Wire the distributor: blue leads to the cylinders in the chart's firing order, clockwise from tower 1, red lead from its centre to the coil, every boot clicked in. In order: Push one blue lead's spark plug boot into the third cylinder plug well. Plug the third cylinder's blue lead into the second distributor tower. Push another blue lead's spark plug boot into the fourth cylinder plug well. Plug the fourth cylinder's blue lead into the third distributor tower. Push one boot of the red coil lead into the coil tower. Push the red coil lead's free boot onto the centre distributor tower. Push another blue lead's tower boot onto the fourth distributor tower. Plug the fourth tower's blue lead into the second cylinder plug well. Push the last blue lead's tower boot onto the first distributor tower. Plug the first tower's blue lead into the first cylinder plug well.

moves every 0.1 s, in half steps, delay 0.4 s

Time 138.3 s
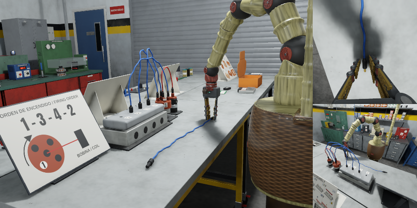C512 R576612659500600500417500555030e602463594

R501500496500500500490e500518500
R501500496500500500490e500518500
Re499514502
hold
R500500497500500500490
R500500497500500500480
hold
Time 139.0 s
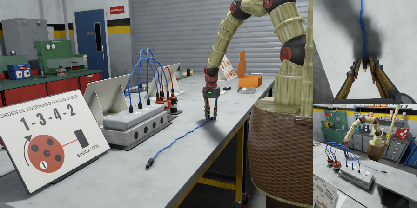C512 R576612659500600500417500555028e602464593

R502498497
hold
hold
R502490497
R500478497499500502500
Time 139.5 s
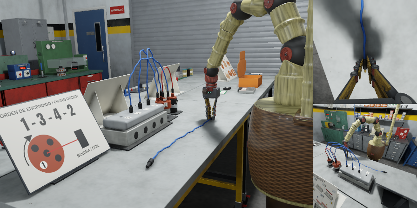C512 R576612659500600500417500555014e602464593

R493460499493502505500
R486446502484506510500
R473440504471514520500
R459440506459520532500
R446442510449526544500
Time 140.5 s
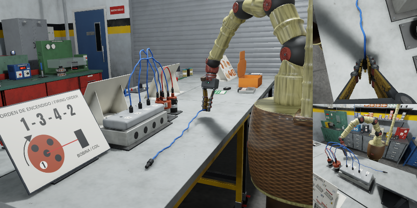C512 R565595661470590468428500569013e609468603

R418438504467556563500
R411432503474566561500
R408430503484572556500
R408432503490576551500
R407446505496570543500
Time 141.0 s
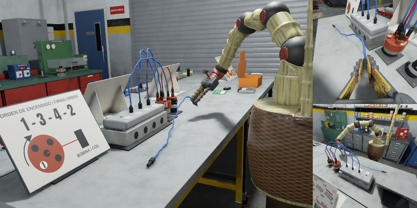C512 R549585663425551457450500587013e616482612

R405464506500560536500
R412488511501542524500
R424506511500526516500
R446510510
R465510505
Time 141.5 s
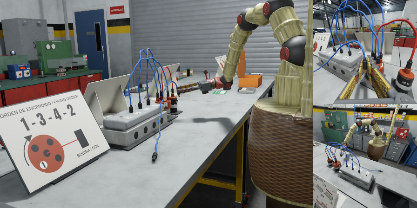C512 R526570664401509507507499600013e609477601

R482502501
hold
hold
R501496496
hold
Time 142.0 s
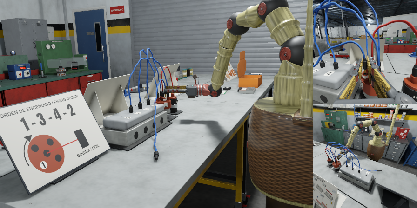C512 R511571668403500522522500597013e599482600

hold
hold
hold
hold
hold
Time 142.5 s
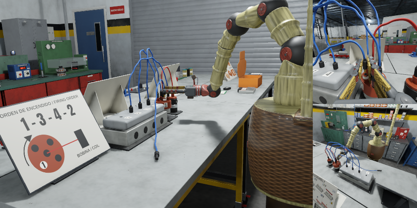C512 R511572667403500523523500597013e599482600

hold
hold
hold
hold
hold
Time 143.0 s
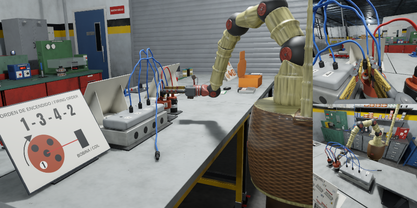C512 R511572667403500523523500597013e599482600

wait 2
R500498497
R501502498
R502506497500502500500
R502508497
R501508496
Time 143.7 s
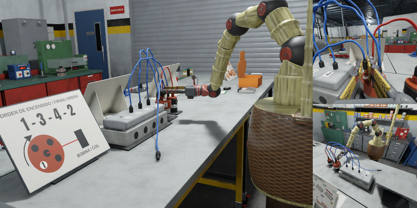C512 R511572667403500523523500597013e599482600

R500506497
R500508497
R501510496
R501512496
R500514497
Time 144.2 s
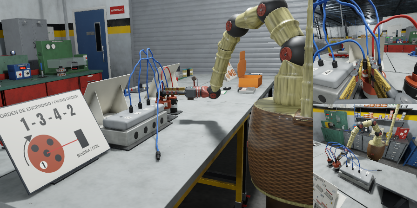C512 R511574668403500523523500597013e599484601

R500514497
R500516497
R500520497
R498524496
R498524496
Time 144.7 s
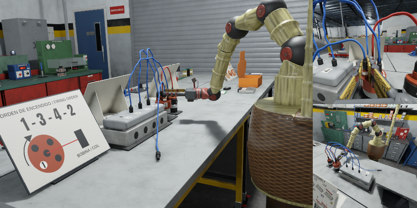C512 R511576668403499523523500597013e599487602

R498526496
hold
R498498499500500500500
R500498497498500496500
hold
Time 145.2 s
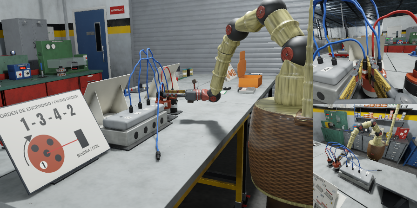C512 R511577668403498523523500597013e598489602

hold
hold
hold
R501496496500502497500
R501494496
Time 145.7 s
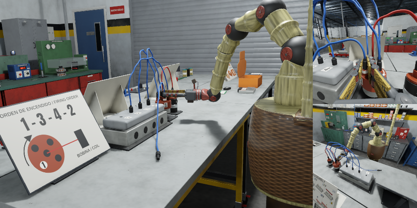C512 R511577668403499523523500597013e599488602

hold
R501494496
hold
hold
hold
hold
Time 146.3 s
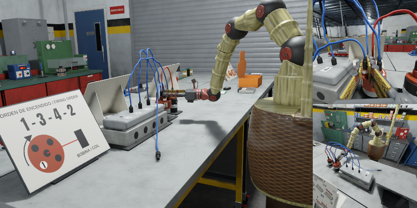C512 R511577668403500524524499597013e599486601

R501496496497498500512
R501498496500498500500
R501498496500500500500
hold
R507498495
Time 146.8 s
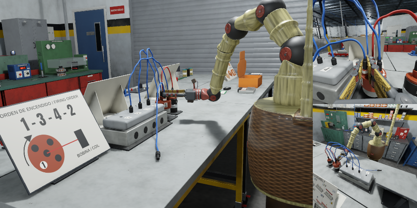C512 R511577668403500523523500597013e599486601

R515496494
R536492490
R555488482500496500500
R569482468499484494500
R566478453497468490500
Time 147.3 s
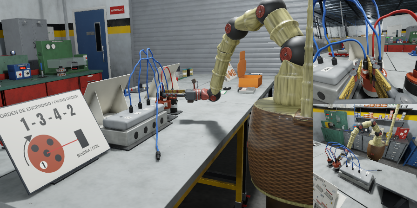C512 R512577667403500523523500597025e599486601

R548468436500446484500
R527468422502426478500
R507466414507410472500
R500468408509402469500
R496466402515400471500
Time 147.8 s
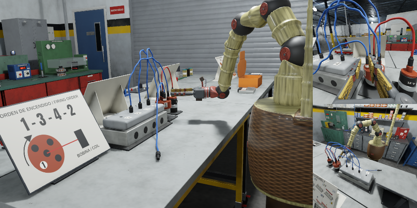C512 R526573658400506504504500600025e610479603

R493464400518398474500
R493464397523398477500
R493464397526398480500
R491464396530398485500
R490462394532398492500
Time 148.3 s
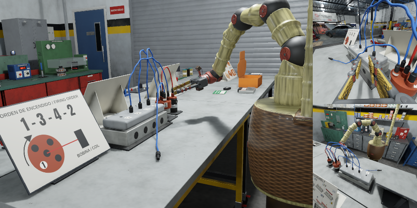C512 R526566636430530435432499573025e602476605

R491464393532400498500
R492464391532400502500
R490470390531400507500
R486480392530398511500
R480496397528400517500
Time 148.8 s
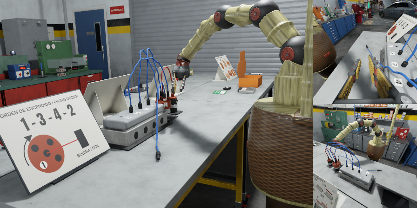C512 R524559614495553415400499505025e578469593

R473514402524400522500
R468530405518400525500
R464542410514400527500
R465548413509402530500
R468548415504402534500
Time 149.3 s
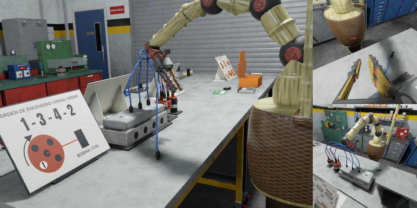C512 R520555588548574452430499429025e563454563

R471546415497402533500
R472546416492404532500
R469548417488404531500
R468548418482404529500
R468548421477404525500
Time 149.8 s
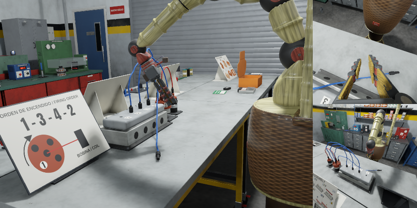C512 R510568564543590507518499402025e564445536

R469550424475404521500
R470554425472408516500
R471556431473414512500
R477560446475432508500
R482558462481450505500
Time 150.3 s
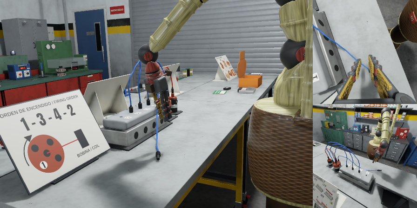C512 R503580545513598517581499441025e570441523

R492548481488472503500
R499534492493488502500
R503516500
hold
hold
